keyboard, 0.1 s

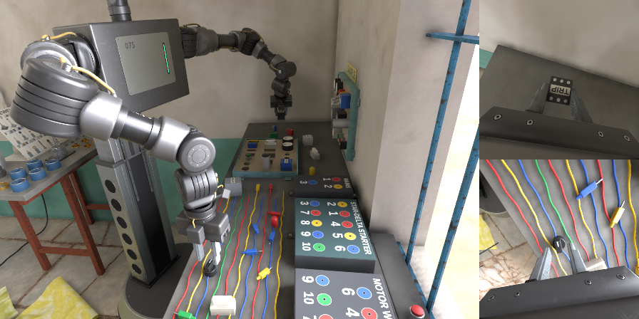R -116 501 523, 0 100 0, 93 0 -36, 32. L 190 471 1536, 6 83 55, 100 0 -10, 39. Base. Camera 555, -3 43 90, 100 8 0

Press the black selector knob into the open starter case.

L> a1 r4 s23 q4 x12
